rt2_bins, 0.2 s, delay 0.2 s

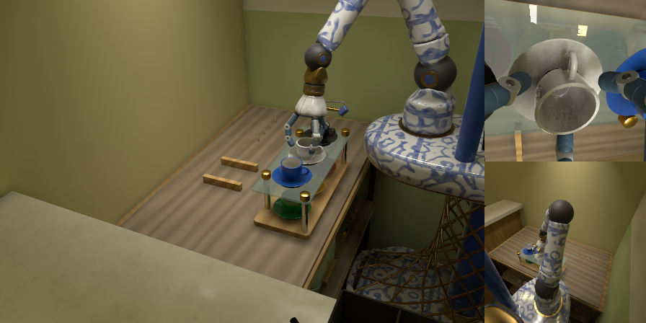R 352 249 195, 3 24 -97, 38 89 24, 72, tips 0 -45 146, 38 22 146, -38 22 146. Base. Camera -32 1288 839, 43 -73 -53, -88 -46 -7

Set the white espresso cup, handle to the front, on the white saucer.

0 117 128 154 107 130 128 93 128 128 128 128 128 128 128 128 128 128 128 128
